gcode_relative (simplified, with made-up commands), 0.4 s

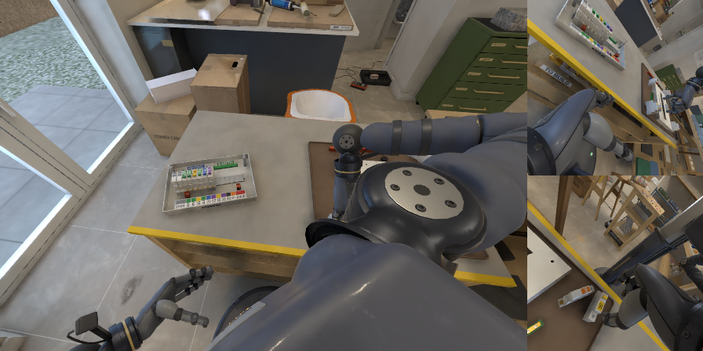R 128 -386 126, 0 -1 -100, -81 59 0, 38, tips 15 10 124, 15 83 125, 7 44 74, -10 40 66, -21 39 59. L 236 9 116, -60 -78 -18, -76 49 42, 96, tips 15 12 123, 21 -106 124, 4 -106 125, -13 -107 122, -28 -104 102. Base. Head -43 53. Camera 105 -51 636, 44 -41 -80, -68 -73 0

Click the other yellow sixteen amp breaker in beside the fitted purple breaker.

T1 G91 G1 X1.2 Y-1.4 Z-20.2 A0.0 B0.0 C-0.5 S38.4
